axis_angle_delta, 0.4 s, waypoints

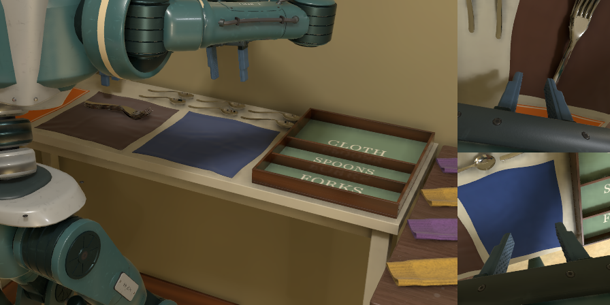R 450 -180 162, 0 -11 -99, -2 -99 11, 63. L 498 179 69, 0 0 -100, -100 -1 0, 34. Base. Camera -829 -823 719, 79 40 -46, 45 -89 1

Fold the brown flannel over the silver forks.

right position: 1.4 4.8 -1.8; rotation: 0.08 0.07 0.99 19.6; gripper: 5.6
left position: 1.2 0.9 -0.3; gripper: 3.7
